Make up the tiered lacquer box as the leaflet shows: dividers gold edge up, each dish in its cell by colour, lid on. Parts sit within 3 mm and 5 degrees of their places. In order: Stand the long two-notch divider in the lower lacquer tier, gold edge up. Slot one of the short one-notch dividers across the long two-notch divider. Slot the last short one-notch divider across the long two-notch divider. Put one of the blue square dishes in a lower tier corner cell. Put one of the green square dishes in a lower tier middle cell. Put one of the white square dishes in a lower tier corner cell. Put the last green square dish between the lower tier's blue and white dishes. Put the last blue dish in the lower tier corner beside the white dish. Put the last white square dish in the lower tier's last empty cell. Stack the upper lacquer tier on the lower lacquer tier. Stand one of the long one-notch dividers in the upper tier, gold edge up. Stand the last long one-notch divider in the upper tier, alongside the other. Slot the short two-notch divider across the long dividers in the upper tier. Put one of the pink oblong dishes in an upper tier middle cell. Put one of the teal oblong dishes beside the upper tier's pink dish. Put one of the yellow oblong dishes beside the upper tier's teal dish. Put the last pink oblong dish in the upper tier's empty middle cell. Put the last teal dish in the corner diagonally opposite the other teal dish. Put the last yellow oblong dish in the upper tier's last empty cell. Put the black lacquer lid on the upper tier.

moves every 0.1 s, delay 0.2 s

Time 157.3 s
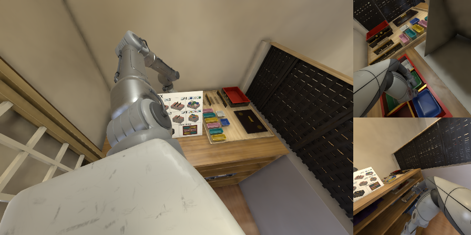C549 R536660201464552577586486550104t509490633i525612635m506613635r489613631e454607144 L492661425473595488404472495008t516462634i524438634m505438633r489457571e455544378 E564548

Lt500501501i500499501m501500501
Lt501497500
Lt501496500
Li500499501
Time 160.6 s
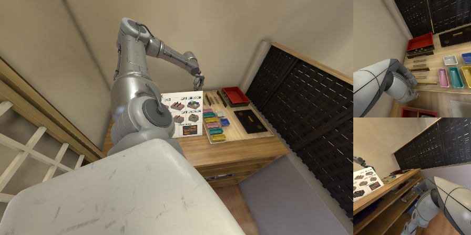C549 R536660200464552577586486550104t509490633i525612635m506613635r489613631e454607144 L541628432493599486424485436014t516464635i526434636m507434635r489457571e458534378 E564548

L544501473505483498500
L541500466505483498500
L536500461504483498500
L531500456504483499500
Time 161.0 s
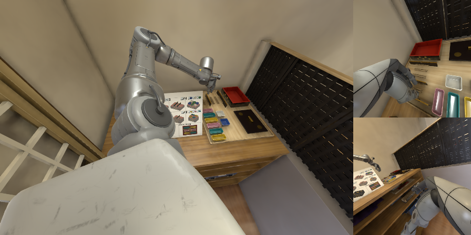C549 R536660201464552577586486550104t509490633i525612635m506613635r489613631e453607144 L563628421499600492446493416014t516464635i526434636m507434635r489457571e470542381 E564548

L527500453504484499500
L525501452504484499500e532515502
L524503451504484500500e539516500
L524506451503484501500
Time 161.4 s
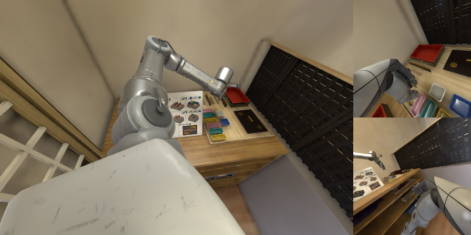C549 R536660201464552577586486550104t509490633i525612635m506613635r489613631e453607144 L576628402503600499469500405014t516464635i526434636m507434635r489457571e481550382 E564548

L522513453503485502500
L520519457503485502500
L515530467503486502500
L509538478503487502500e534530487
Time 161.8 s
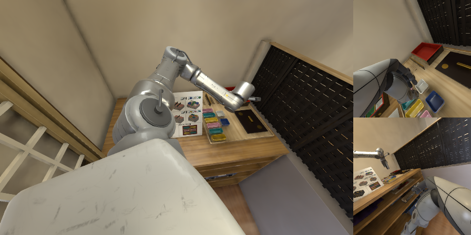C549 R536660201464552577586486550104t509490633i525612635m506613635r489613631e453607144 L586633383502600504492505400014t516464635i526434636m507434635r489457571e500561380 E564548

L504539488502489502500e525526488
L501535495502491501500e517524489
L499529498502494500500e511521491
L498522499501496500500e507513494
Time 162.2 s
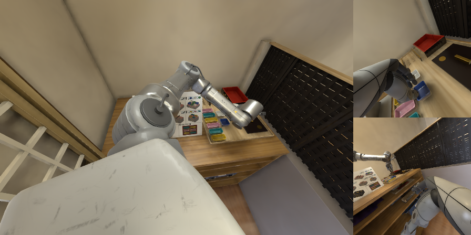C549 R536660201464552577586486550104t509490633i525612635m506613635r489613631e453607144 L588650377499600508509508401014t516464635i526434636m507434635r489457571e511573374 E564548

L499512499e504509496
Le501502499
hold
hold
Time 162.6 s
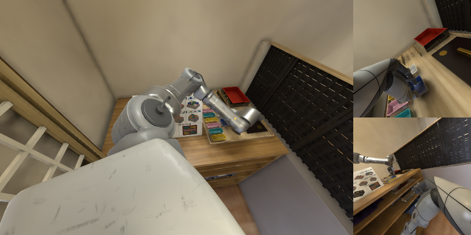C549 R536660201464552577586486550104t509490633i525612635m506613635r489613631e453607144 L588656377499600509513509401014t516464635i526434636m507434635r489457571e513577373 E564548

L499509499
L499519499
L500520498
L499516499
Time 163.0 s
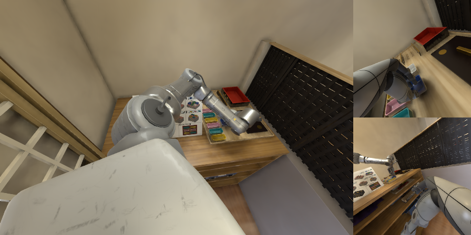C549 R536660201464552577586486550104t509490633i525612635m506613635r489613631e453607144 L588660377499600509513509401014t516464635i526434636m507434635r489457571e513579372 E564548

L499509499
hold
hold
hold
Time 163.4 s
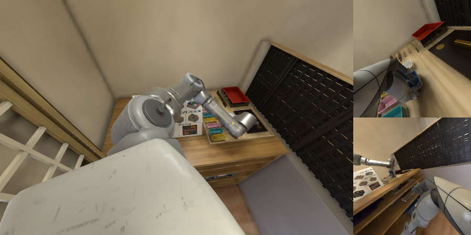C549 R536660201464552577586486550104t509490633i525612635m506613635r489613631e453607144 L588665377499600509513509401014t516464635i526434636m507434635r489457571e514582371 E564548

hold
hold
hold
L498499499
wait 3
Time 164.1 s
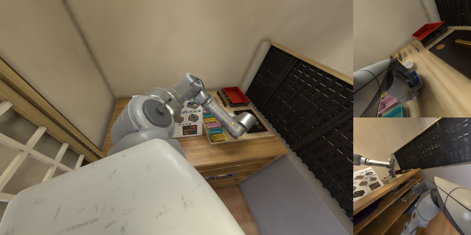C549 R536660201464552577586486550104t509490633i525612635m506613635r489613631e453607144 L588665377499600509513509401014t516464635i526434636m507434635r489457571e513582371 E564548

Lt501492499i499505499m500506498
hold
Lt501493499i499505499m500506498
Li499505499m500505499
Li499506498m500505498
Lt501496499i499506498m499506498
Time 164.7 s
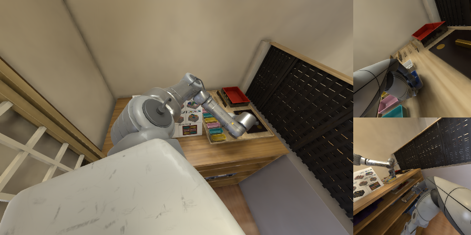C549 R536660201464552577586486550104t509490633i525612635m506613635r489613631e453607144 L588665377499600509513509401002t517457634i525439635m507439634r489457571e513582371 E564548

Lt501494498i499507497m499506497
Lt502491498i499507497m499506497
Lt502489497i499507497m500507496
Lt502487496
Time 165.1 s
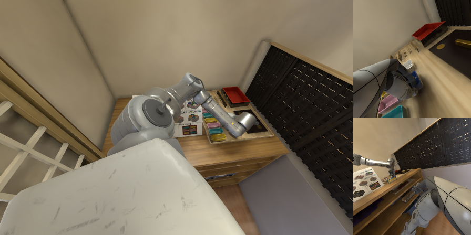C549 R536660201464552577586486550104t509490633i525612635m506613635r489613631e453607144 L588665377499600509513509401000t517458634i524443634m506443633r489457571e513582371 E564548

hold
hold
L500492499
L500484499
L500479499
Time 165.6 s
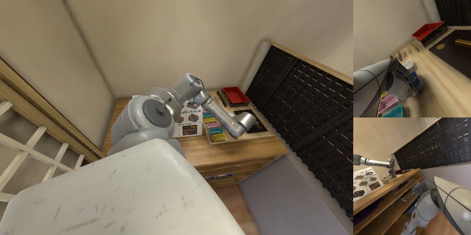C549 R536660201464552577586486550104t509490633i525612635m506613635r489613631e453607144 L588664377499600509513509401000t517458635i525443634m506443633r489457571e513582371 E564548

L500478499
L500484499e501490503
hold
hold
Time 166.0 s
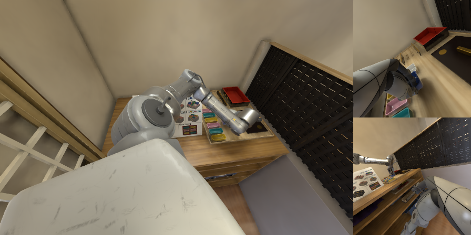C549 R536660201464552577586486550104t509490633i525612635m506613635r489613631e453607144 L588656377499600509513509401000t517458635i525443634m506443633r489457571e513577373 E564548

hold
L499486500500502500500
L499472501499506500500
L498462504498509500500
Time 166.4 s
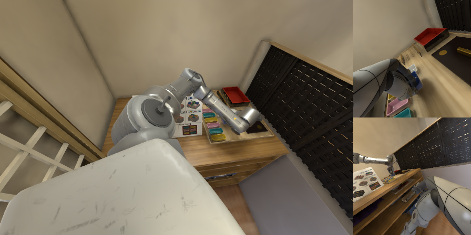C549 R536660201464552577586486550104t509490633i525612635m506613635r489613631e453607144 L588654377499600509511509401000t517458635i525443634m506443633r489457571e512576373 E564548

L497458508498510500500e482469512
L495455516497512500500e475464513
L493455523497513500500e469464512
L491461532497514500500e465467510
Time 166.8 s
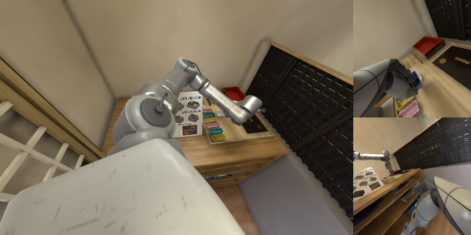C549 R536660201464552577586486550104t509490633i525612635m506613635r489613631e453607144 L587637382500600505496505400000t517458635i525443634m506443633r489457571e504563379 E564548

Re500500500 L490469540497515500500e465471507
L488479546496515500500e467477505
L487487550496515500500e469481503
L486495550497515500500e475488501
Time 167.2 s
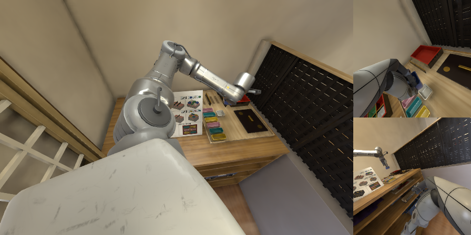C549 R536660201464552577586486550104t509490633i525612635m506613635r489613631e453607144 L583624398500600500474500403000t517458635i525443634m506443633r489457571e490550382 E564548

L485497550497515500500
L481498549497516500500
L476498547497516500500
L470498543498516500500
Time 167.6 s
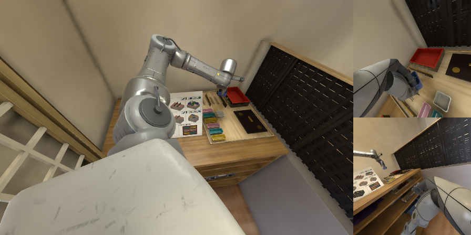C549 R536660201464552577586486550104t509490633i525612635m506613635r489613631e453607144 L576623420498600494452494413000t517458635i525443634m506443633r489457571e480546382 E564548

L464499539498516501500
L458499531498516501500
L455498525498516501500
L452497518498516502500
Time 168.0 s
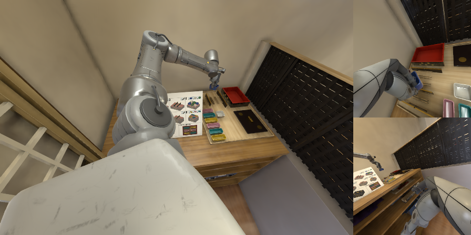C549 R536660200464552577586486550104t509490633i525612635m506613635r489613631e453607144 L562623437495599491432490428000t517458635i525443634m506443633r489457571e473543381 E564548

L449498511498516503500
L448498506498515503500
L448499502497515503500
L448500500497516503500
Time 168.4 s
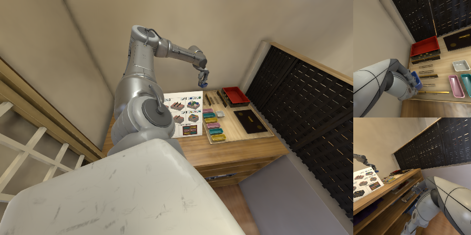C549 R536660200464552577586486550104t509490633i525612635m506613635r489613631e454607144 L540623443489599490417485446000t517458635i525443634m506443633r489457571e464538379 E564548

L448503499498516503500
L449509498498515504500
L452515498498514504500
L463525499498513503500e503511503
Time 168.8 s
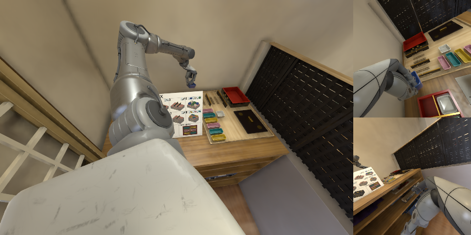C549 R536660200464552577586486550104t509490633i525612635m506613635r489613631e454607144 L517625444483598490408481467000t517458635i525443634m506443633r489457571e456536377 E564548

L475535499498512503500e510520505
L489537499498511503500e515526506
L497535498499509503500
L500528498500507502500
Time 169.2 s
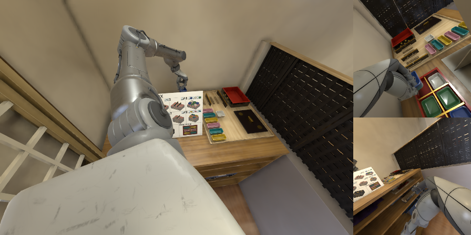C549 R536660200464552577586486550104t509490633i525612635m506613635r489613631e454607144 L505638444478597492404477485000t517458635i525443634m506443633r489457571e459543379 E564548

L500521498500504502500
L499511498500502501500
hold
L499498499501500500500
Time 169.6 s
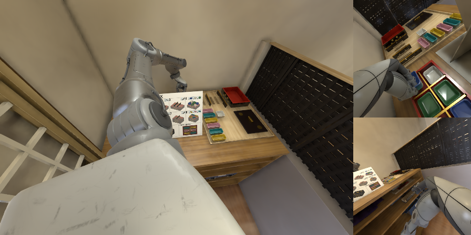C549 R536660200464552577586486550104t509490633i525612635m506613635r489613631e454607144 L505649444475597492404474492000t517458635i525443634m506443633r489457571e463551380 E564548

L500498498
hold
hold
hold
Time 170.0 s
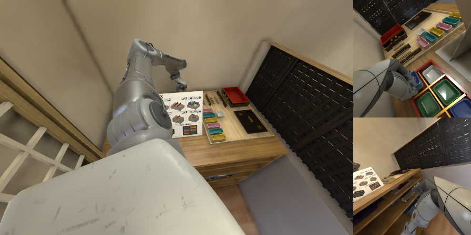C549 R536660200464552577586486550104t509490633i525612635m506613635r489613631e454607144 L505649444475597493404474492000t517458635i525443634m506443633r489457571e463550380 E564548

hold
hold
L501498498
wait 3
L499500502497498500500
L499502504494496500500
